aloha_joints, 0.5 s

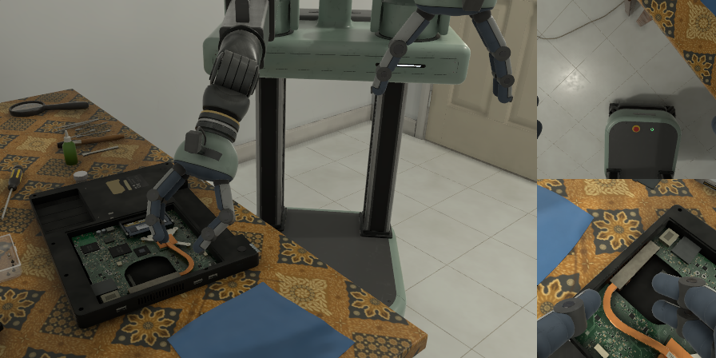R joints -3 82 124 -21 -42 108, 746 -193 60, 65 -21 -73, -14 -98 15, 39, tips 0 -28 146, 12 28 147, -12 28 147. L joints -3 107 237 0 -107 93, 678 132 264, 0 0 -100, 0 -100 0, 126, tips 0 75 145, 12 -74 147, -12 -74 147. Torso joints 559. Camera 1325 -6 465, -88 -10 -47, -12 99 0
[-0.061, 1.865, 0.237, -0.001, -1.865, 1.631, 1.00, 0.000, 0.075, 0.145, 0.012, -0.074, 0.147, -0.012, -0.074, 0.147, -0.051, 1.424, 0.124, -0.363, -0.741, 1.893, 0.31, 0.000, -0.028, 0.146, 0.012, 0.028, 0.147, -0.012, 0.028, 0.147, 0.559]

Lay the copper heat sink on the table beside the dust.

[-0.061, 1.865, 0.237, -0.001, -1.865, 1.631, 1.00, 0.000, 0.075, 0.145, 0.012, -0.074, 0.147, -0.012, -0.074, 0.147, -0.052, 1.392, 0.125, -0.377, -0.712, 1.911, 0.31, 0.000, -0.029, 0.146, 0.012, 0.028, 0.147, -0.012, 0.028, 0.147, 0.559]
